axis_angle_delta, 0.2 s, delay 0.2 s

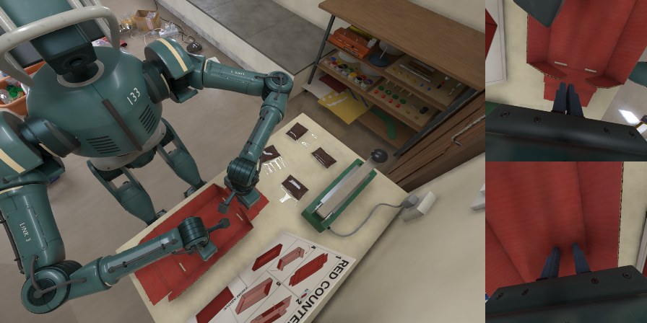R 441 -30 15, 0 0 -100, 100 -2 0, 25. L 429 149 88, 1 1 -100, -100 3 -1, 4. Base. Camera 597 -31 779, -34 36 -87, 69 73 3

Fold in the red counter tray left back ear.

right position: -0.3 -0.1 -1.0; rotation: -0.50 0.86 0.04 0.8; gripper: 2.5
left position: -1.5 -1.0 0.3; gripper: 6.2
base: 0.0 0.0 0.0
